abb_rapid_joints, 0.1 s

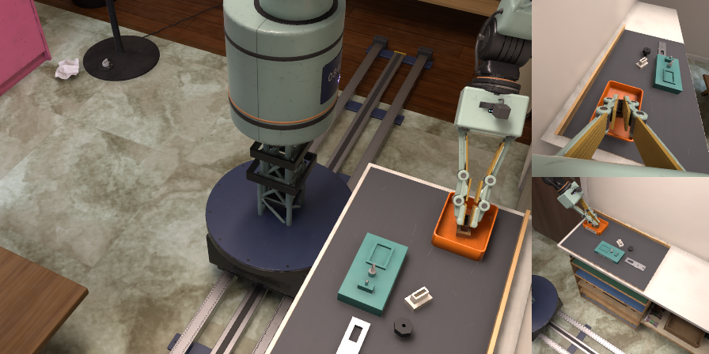R joints 10 52 140 59 -48 15, 547 -312 59, 12 -67 -73, -98 -17 0, 12. Torso joints 160. Base. Camera 546 -1182 976, -31 62 -72, 90 44 -1
MoveAbsJ [10.1,51.6,140.2,59.4,-48.0,14.9], vmax, fine, tool0;
g_MoveTo 11.9;
Set_torso [159.7];
Set_base [0.0,0.0,0.0];

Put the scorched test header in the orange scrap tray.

MoveAbsJ [10.2,51.8,140.2,58.9,-48.0,15.2], vmax, fine, tool0;
g_MoveTo 0.0;
Set_base [0.0,0.1,0.0];
